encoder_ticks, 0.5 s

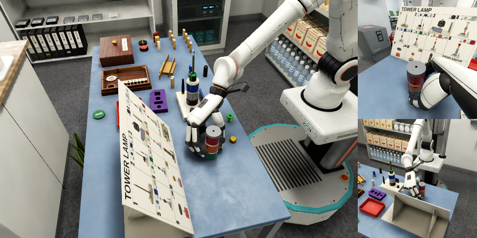R joints 1 19 116 67 36 -72, 639 155 27, -8 50 -86, 99 14 -1, 44, tips 22 32 177, 34 97 178, 9 97 177, -15 61 80, -31 60 72. Torso joints 355. Base. Camera 862 634 710, -16 -68 -71, -97 24 -2
2063,2267,3367,2812,2456,1228,44,22,32,177,34,97,178,9,97,177,-15,61,80,-31,60,72,355,0,0,2048

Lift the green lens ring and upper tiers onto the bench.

2085,2269,3361,2784,2475,1231,60,22,22,177,34,108,178,9,110,178,-15,58,84,-30,57,75,355,0,0,2048
